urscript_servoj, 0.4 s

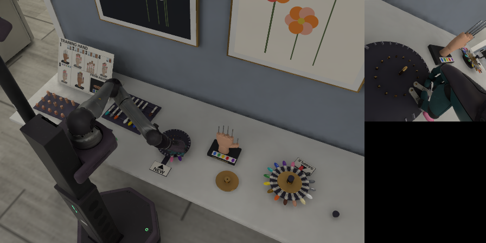R joints -23 110 -61 119 -20 -65 99, 367 -261 38, -2 -2 -100, 79 -61 0, 3, tips 18 33 106, 19 58 107, 6 45 63, -10 42 56, -22 42 51. Torso joints 813. Base. Camera -384 -880 1501, 50 39 -78, 57 -82 -4
servoj([-0.4009, 1.9271, -1.0591, 2.0811, -0.3460, -1.1344, 1.7288])
rq_move(246)
set_thumb([0.018, 0.033, 0.106])
set_index([0.019, 0.058, 0.107])
set_middle([0.006, 0.045, 0.063])
set_ring([-0.010, 0.042, 0.056])
set_little([-0.022, 0.042, 0.051])
set_torso([0.813])
set_base([0.000, 0.000, 0.0000])

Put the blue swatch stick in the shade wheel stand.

servoj([-0.4050, 1.9114, -1.0859, 2.1080, -0.3762, -1.1554, 1.7416])
rq_move(239)
set_thumb([0.018, 0.032, 0.106])
set_index([0.019, 0.060, 0.108])
set_middle([0.007, 0.045, 0.063])
set_little([-0.021, 0.041, 0.052])
